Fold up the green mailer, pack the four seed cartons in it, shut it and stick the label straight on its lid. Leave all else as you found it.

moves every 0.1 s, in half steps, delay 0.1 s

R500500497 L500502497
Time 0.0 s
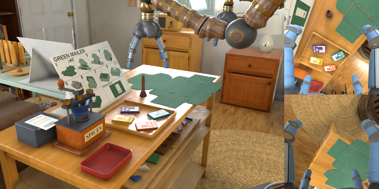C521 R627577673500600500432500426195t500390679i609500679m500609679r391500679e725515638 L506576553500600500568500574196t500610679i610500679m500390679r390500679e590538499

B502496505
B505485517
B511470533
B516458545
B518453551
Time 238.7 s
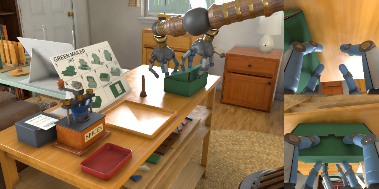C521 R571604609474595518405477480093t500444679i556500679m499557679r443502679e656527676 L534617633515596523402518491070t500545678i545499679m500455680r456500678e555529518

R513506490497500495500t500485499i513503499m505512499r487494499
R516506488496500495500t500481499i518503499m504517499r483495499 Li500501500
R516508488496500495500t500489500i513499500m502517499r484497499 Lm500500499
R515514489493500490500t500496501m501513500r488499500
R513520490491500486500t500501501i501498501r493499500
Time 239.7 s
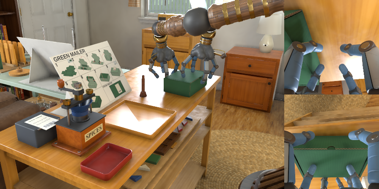C521 R576611606488599508402490481132t500427679i572500679m501579678r421498678e656531675 L534618633515596523402518490070t500545678i545500679m500455679r456500678e555529518

Rm499493501r508502501e497498499
Rm499492500r508502500
Rm499492500r508502500
R501500497t500503500i497500500m499497500r504501500 L500496500t500498500i497500499m500502500r502500500
R502478499t500508500i492500500m500494500r506500500 L494472505500502500500t500492500i491500499m500508500r507500500
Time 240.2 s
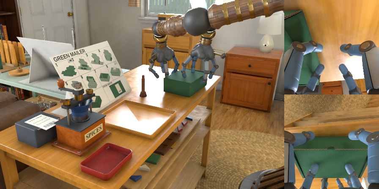C521 R577611605488599508402490481126t500428679i572500679m500573679r429501679e656531675 L534617633515596523402518490069t500544678i545500679m500455679r456500678e555529518

R503456507500498500500t500512500i488500500m500490500r510499500 L486444509500506500500t500489501i488500500m500511501r511500501e498466523
R510448526500490500500t500512500i488500500m500488500r512499500 L479422492500506500500t500489500i489500500m500512500r511500500e488454503
R520456546501482497500t500512500i488500500m500488500r512499500 L473412471500504500500t500488500i489500500m500512500r512500500e482456480
R526470565501476497500t500512500i488500500m500488500r512500500 L469410453501504502500t500487500i488500500m500513500r513500500e478460462
R531482574501470497500t500512500i487500500m500488500r512500500 L469414439502506504500t500499499i498500499m500503499r502500499e476460449
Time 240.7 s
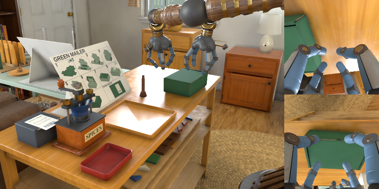C521 R580600615489599507405491469093t500446679i556500679m500559679r443500679e663523682 L527597629515596523402517495036t500527679i529500679m500471679r471500679e550518513

R532490582501468497500t500512500i487500500m500488500r512500500 L474432422502512514500t500495498i492500497m500509497r508500497e473462429
R533492584502468495500t500512500i487500500m500488500r512500500 L477448405503522525500t500497500i496500500m500504500r504500500e474464404
R531494585502468495500t500512500i487500500m500488500r512500500 L481464394503530534500t500497501i497500501r503500501
R530494583503468496500t500512500i487500500m500488500r513500500 L485476388505534538500t500498501i498500501m500501501r502500501
R530494583501468497500t500512500i487500500m500488500r513500500e562472524 L486482387505536539500t500497499i497500498m500505498r504500498e496478374
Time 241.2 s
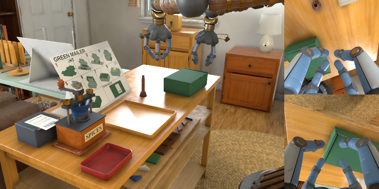C521 R589597638490599505419494442057t500465679i537500679m500541679r461500679e682516692 L520584603495597525402491516026t500523679i523500679m500478679r477500679e544509483

R531494585501468497500t500511500i488500500m500487500r513500500e559470521 L486480387504538540500t500493497i491500496m500510495r510500496e505472371
R531494585503468496500t500506500i493500500m500487500r506500500e554472516 L486482387504538540500t500500501i499500500m501500500r500500501e514476370
R531494585503468496500t500503499i495500499m500494499r506500499e551478514 L486484387504536540500t500502501i501500502m500497502e526482364
R531494585503468496500m500497499r502500499e549478510 L486486385504536540500e534484362
R531494585503468496500t500501500m500497500r504500500e544480508 L486490385505536539500
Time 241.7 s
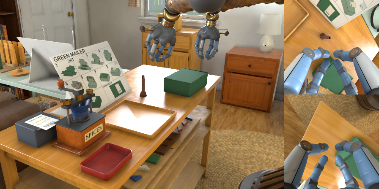C521 R597595662491600503440497420033t500475678i525500679m500527679r473500679e699508697 L515578573468588536424454547023t500521679i521500678m500479679r479500679e549502445

R531494585503468496500e545480507 L482498387505536539500m500499500
R531492585501468497500m500498500r502500500e537482504 L481508390505534538500
R533492584501468497500e535484503 L480518392505534538500
R533494584503468496500e532488502 L478526393505532538500
R531494585503468496500e529488502 L478528393506532537500
